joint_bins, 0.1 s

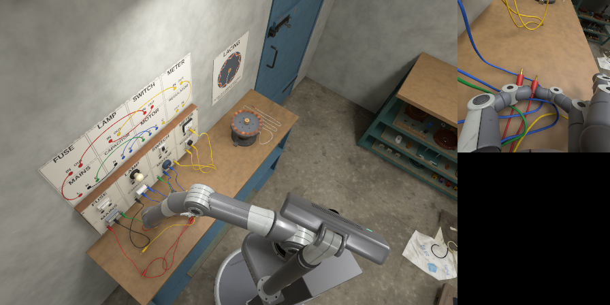R joints -50 77 5 73 150 -85 77, 534 301 836, 37 -70 -61, -82 -56 14, 6, tips 0 -16 158, 30 115 165, 0 12 160, -30 116 164. Torso joints 886. Base. Camera -119 443 2381, 47 -26 -85, -38 -92 7

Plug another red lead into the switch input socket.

129 126 128 131 127 129 127 0 128 128 128 128 126 129 128 128 128 128 126 129 128 128 128 128
